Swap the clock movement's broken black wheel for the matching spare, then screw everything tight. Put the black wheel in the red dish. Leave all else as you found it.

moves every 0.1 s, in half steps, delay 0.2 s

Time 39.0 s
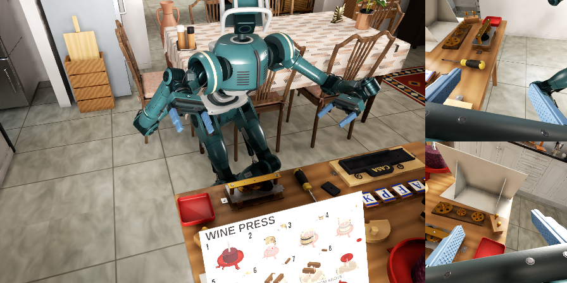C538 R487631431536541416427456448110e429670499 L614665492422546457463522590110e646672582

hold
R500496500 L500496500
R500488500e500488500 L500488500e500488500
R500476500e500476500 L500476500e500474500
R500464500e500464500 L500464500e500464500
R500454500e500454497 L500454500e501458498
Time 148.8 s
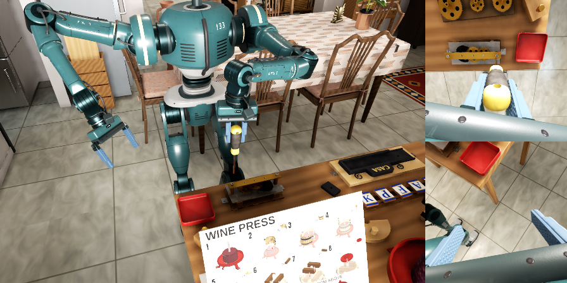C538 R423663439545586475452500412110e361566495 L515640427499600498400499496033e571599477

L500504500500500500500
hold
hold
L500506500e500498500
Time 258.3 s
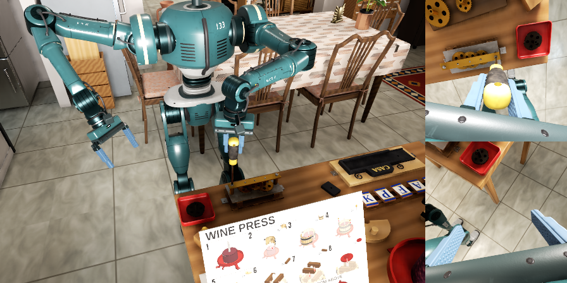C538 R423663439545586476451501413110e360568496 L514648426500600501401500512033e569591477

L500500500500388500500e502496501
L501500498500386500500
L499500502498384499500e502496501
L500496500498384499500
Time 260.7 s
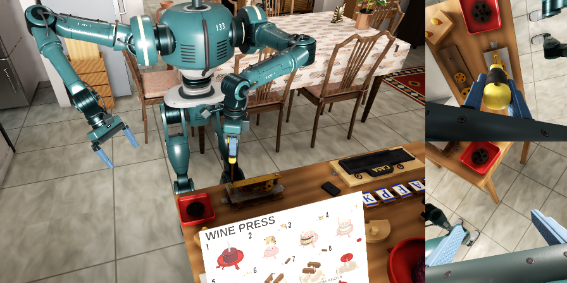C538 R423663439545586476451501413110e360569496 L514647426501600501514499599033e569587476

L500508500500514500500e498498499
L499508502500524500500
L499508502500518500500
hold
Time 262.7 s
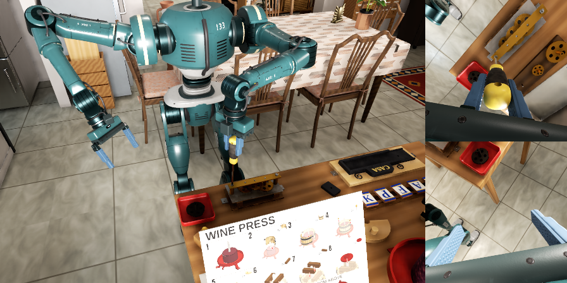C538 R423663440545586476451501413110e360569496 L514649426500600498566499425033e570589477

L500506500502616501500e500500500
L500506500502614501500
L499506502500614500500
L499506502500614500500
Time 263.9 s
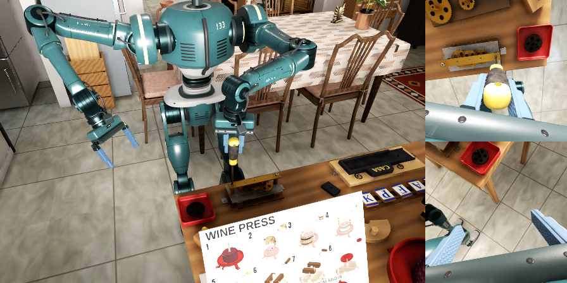C538 R423663440545586476451501413110e360568496 L514649426500600500401500514033e569591477

L500492500500402500500e500492500
L501498498500388500500e505490504
L501500498500386500500
L497498500498386499500
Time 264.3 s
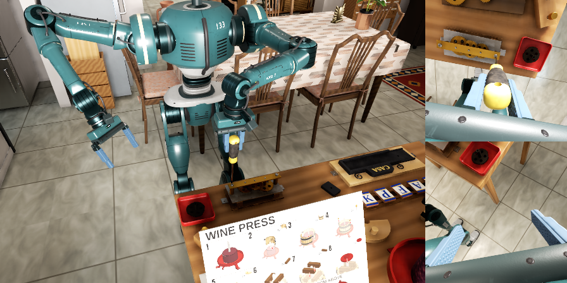C538 R423663440545586476451501413110e360568496 L514647426499600501406499465033e570590477

L498500503498386499500
L501500498500386500500e500494500
L501500498500386500500
L501500498500384500500
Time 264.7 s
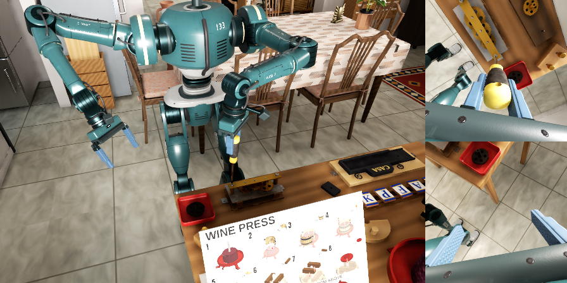C538 R423663439545586476451501413110e360569496 L514647426499600499462499408033e570589477

L500500500500386500500
L501500498500386500500e497496498
L501498498500384500500
L499500502498386499500e494488498
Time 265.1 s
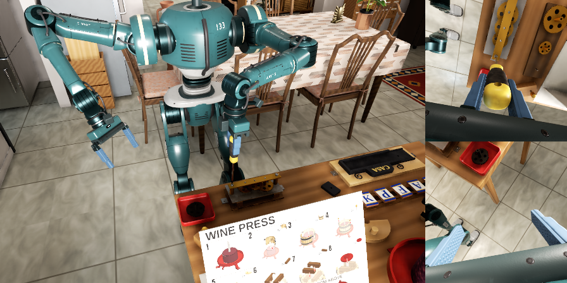C538 R423663439545586476451501413110e360569496 L514647426500600499543499410033e570589477

L500502500500386500500
L501498498500386500500
L501496498500386500500
L500500500500386500500e497496498
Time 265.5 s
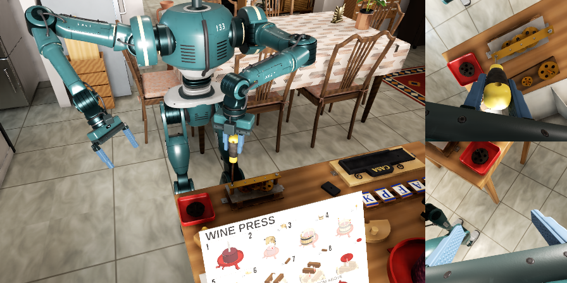C538 R423663439545586476451501413110e360569497 L514647426501600499598499481033e569587477

L500500500500386500500
L499500502498384499500
L502502501500386500500e497492500
L502498501500386500500
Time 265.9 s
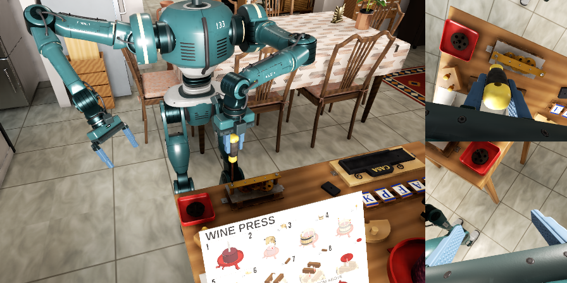C538 R423663439545586476451501413110e360568496 L514647426501600500586499551033e569587477

L503498500500390500500
L500500500500418500500
L500506500500450500500
L500508500500476500500
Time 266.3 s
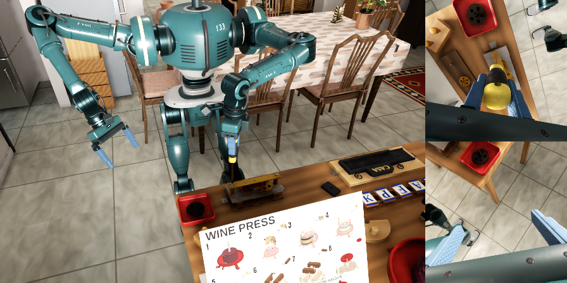C538 R423663439545586476451501413110e360569497 L515647426501600501524499597033e568586477

L500508500500494500500
L500508500500512500500
L500508500500524500500
L500506500500520500500
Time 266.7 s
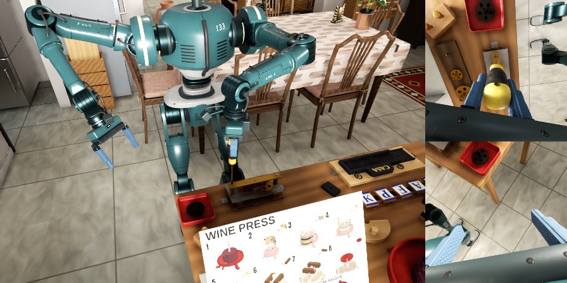C538 R423663439545586476451501413110e360569497 L515648426501600501510499600033e568587477

hold
hold
L499506502500516500500
L499506502500536500500
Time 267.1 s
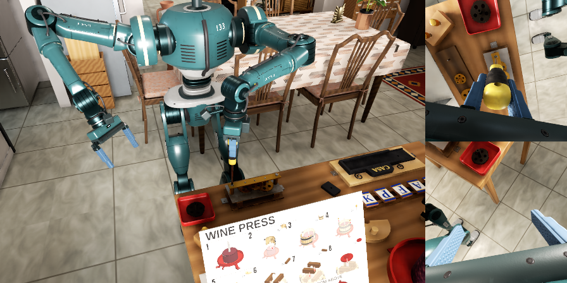C538 R423663440545586476451501413110e360569497 L515649426501600501520499598033e568587476

L499506502500568500500e500496500
L501506498502596501500
L501506498502612501500
L500506497502616501500
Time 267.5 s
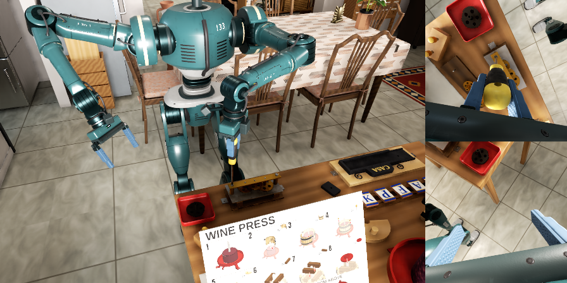C538 R423663440545586476451501413110e360569497 L514649426502600500553499585033e568587476

L497506500500616500500e502502501
L497506500500616500500
L497506500500616500500
L498506499502616501500e504508501
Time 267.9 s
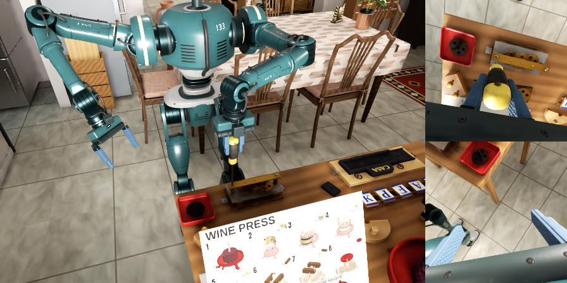C538 R423663440545586476451501413110e360569497 L514649426502600499600498509033e568588476

L503506500500616503500
L502506501500616503500
L497506500500616500500e502506501
L497506500500616500500
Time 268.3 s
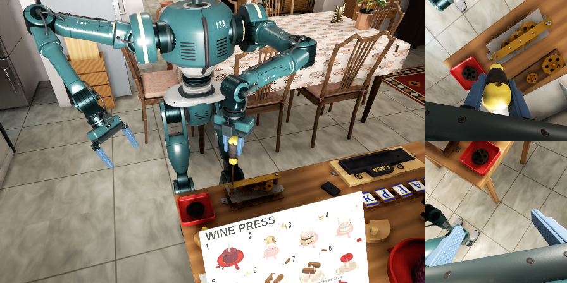C538 R423663440545586476451501413110e360568496 L514649426500600499574499433033e570589477

L497506500500614500500e502504501
L502506501500614503500
L502506501500616503500e503504500
L498506499502612501500
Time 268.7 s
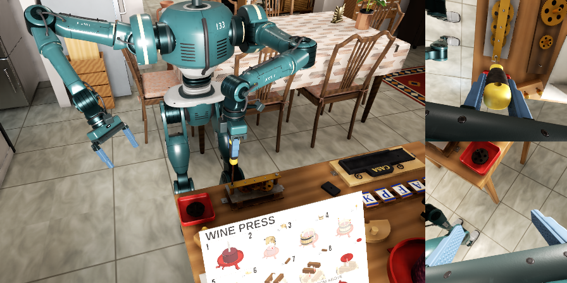C538 R423663440545586476451501413110e360568496 L514649426500600499511499401033e569589477

L501500498500462500500
hold
hold
L500500500
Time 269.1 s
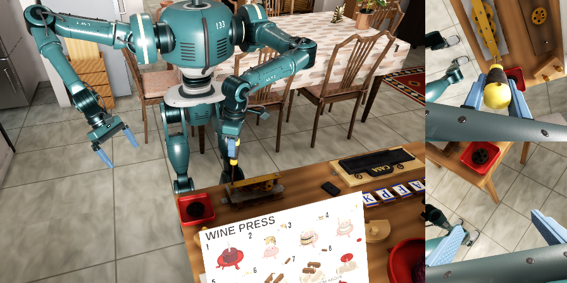C538 R423663439545586476451501413110e360568496 L514649426499600499483499401033e569590477

hold
L500500500500506500500
L500502500500520500500
L500504500500532500500
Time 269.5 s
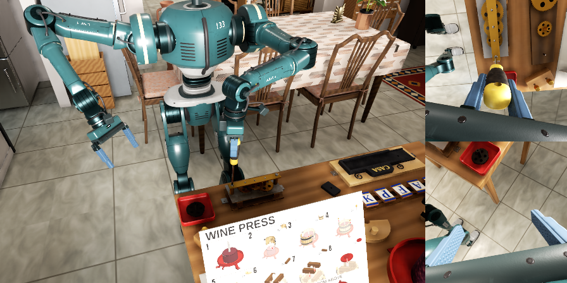C538 R423663439545586476451501413110e360568496 L514649426499600499496499400033e570590477

L500504500500538500500
L500506500500532500500
hold
hold
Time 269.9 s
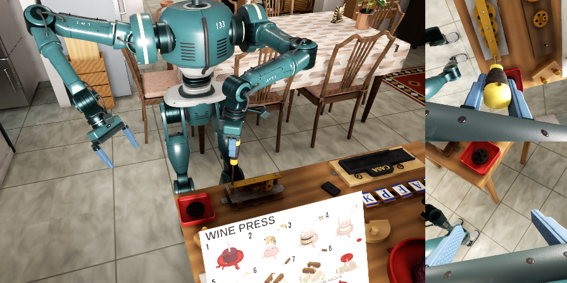C538 R423663440545586476451501413110e360568496 L514649426499600499475499403033e570591477

L498506499500506500500
hold
hold
L497504500498492499500
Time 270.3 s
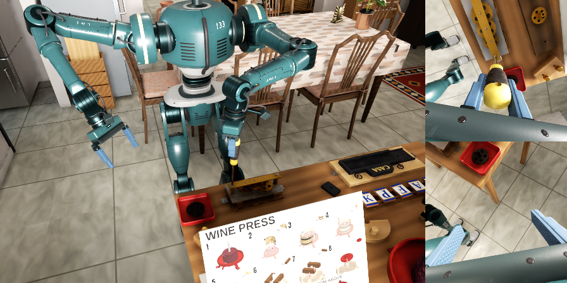C538 R423663440545586476451501413110e360568496 L514649426499600500471499404033e570591477

L499498502498482499500
L503480500500480500500
R500500500 L514462505499482502500e515476506
L542466511500478500500e537474520
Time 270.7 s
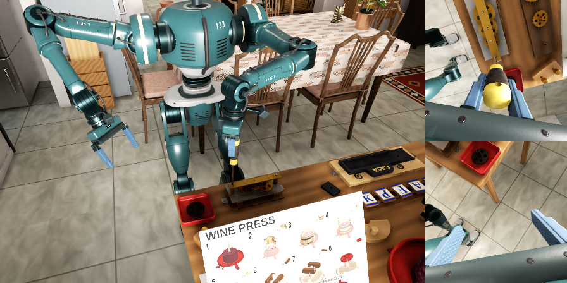C538 R423663439545586476451501413110e360568496 L514649426500600499479499402033e570591477

L572482520500472500500
L593494526502470501500
L596494528500468500500
L598500529500466500500
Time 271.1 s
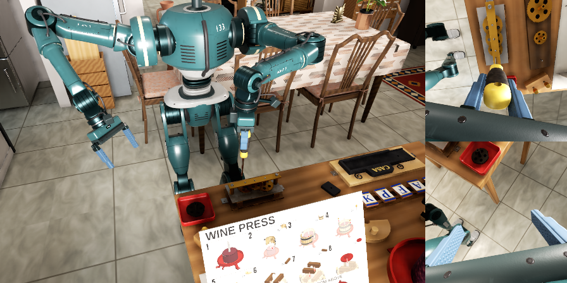C538 R423663439545586476451501413110e360569497 L525643429499600499496499400033e577587480

L590500526501468498500e564494552
L584498524501470498500
L573498522500474500500
L553506516500482500500
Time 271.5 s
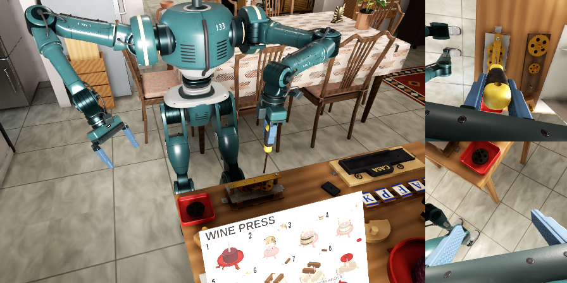C538 R423663440545586476451501413110e360569497 L544643435500600499520499402033e592587491

L533508509500482500500
L514506501503454500500
L507502500502422501500
L499500502500404500500e498492499
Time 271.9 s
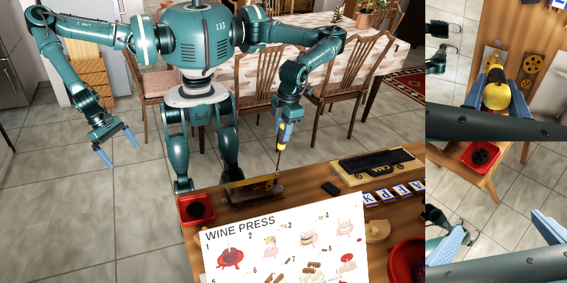C538 R423663440545586476451501413110e360569496 L555644438500600498536499407033e600587498

L499500502500398500500
L500498500502400501500
L500500500502400501500
L501500498502400501500e500498500
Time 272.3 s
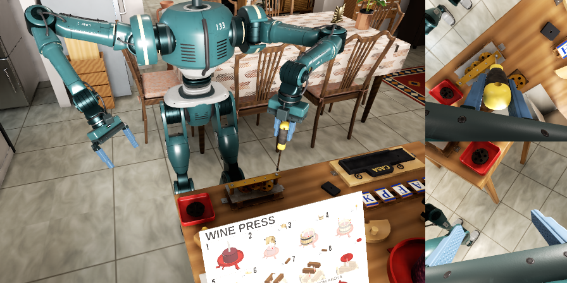C538 R423663440545586476451501413110e360569496 L555644438500600499587500451033e600587498

L497500500500398500500
L497498500500398500500
L499500502500400500500e498494499
L501500498502400501500
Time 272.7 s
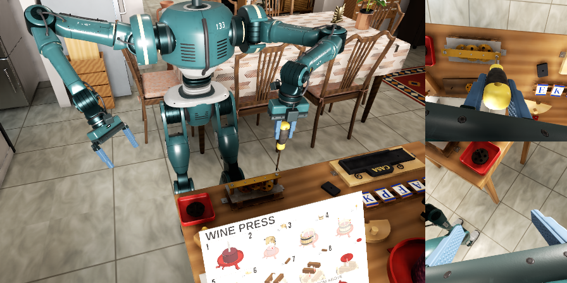C538 R423663440545586476451501413110e360568496 L555644438499600499598501522033e600587498

L501498498502400501500
L501500498502398501500
L499500502500398500500e502492504
L499500502500398500500
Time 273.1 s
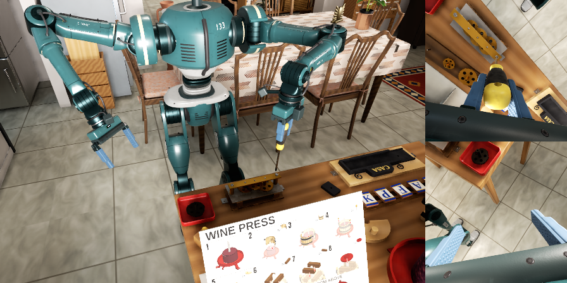C538 R423663439545586476451501413110e360569496 L555644438499600500558501581033e600586498

L499498502500406500500
L498498499500442500500
L500500500500478500500
hold
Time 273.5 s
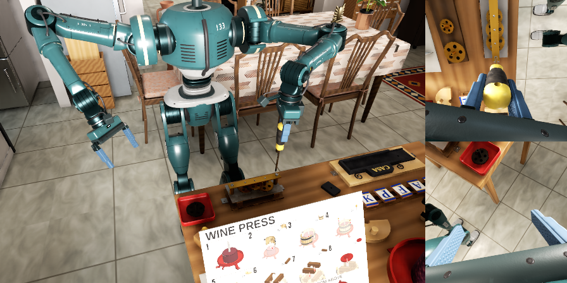C538 R423663440545586476451501413110e360569497 L555644438499600499493501600033e600585499

hold
L501504498501500498500
L503510500502500497500
L504512501
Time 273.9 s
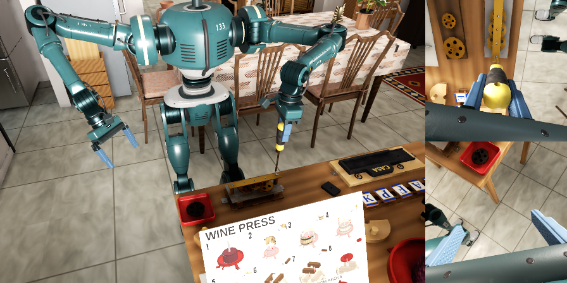C538 R423663439545586476451501413110e360569497 L555644438499600499489501599033e600585499

L506510502
L504508501
L502510501
L500510500
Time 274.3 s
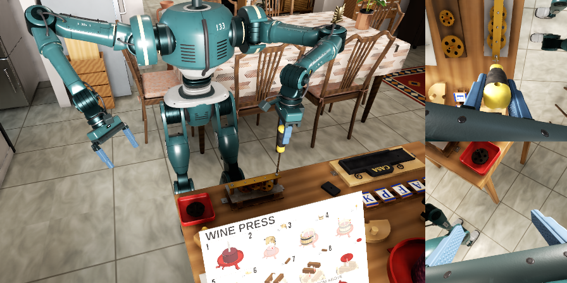C538 R423663440545586476451501413110e360569496 L556646438500600500489500599033e599586498

L500508500
L500506500
L500508500
hold
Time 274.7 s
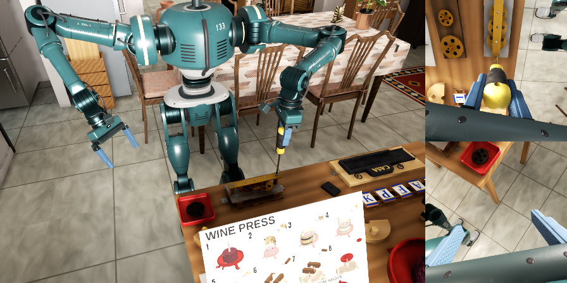C538 R423663440545586476451501413110e360569496 L555648438500600500489500599033e600587498

hold
L502506501500516500500
L502506501500536500500e500496500
L502506501500566500500
L498506499501592498500
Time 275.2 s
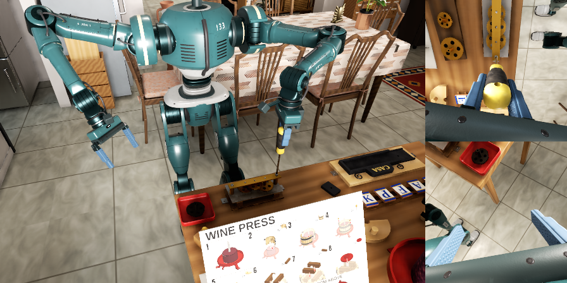C538 R423663440545586476451501413110e360569496 L555648438500600500497500600033e600587498

L501506496503606500500
L500506497503608500500e498500499
L502506501500608500500
L502506501500608500500
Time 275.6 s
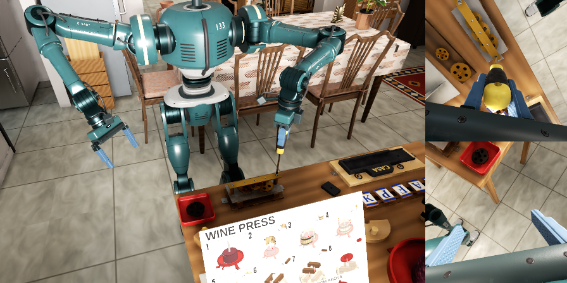C538 R423663440545586476451501413110e360569496 L555648437500600500558500582033e599588498

L499506502501610498500
L499506502501610498500e500500500
L499506502501610498500
L503506500503608500500
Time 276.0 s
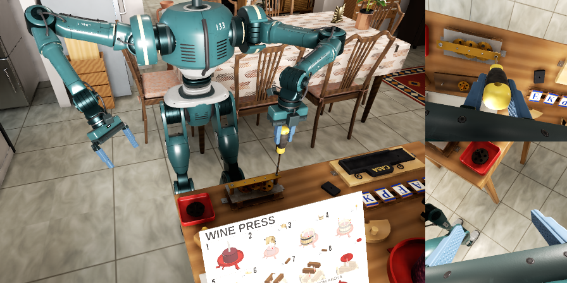C538 R423663440545586476451501413110e360569496 L555648437501600499598500518033e599588498

L503506500503610500500
L502506501501608498500e500500500
L499506504500608497500
L502506501501610498500
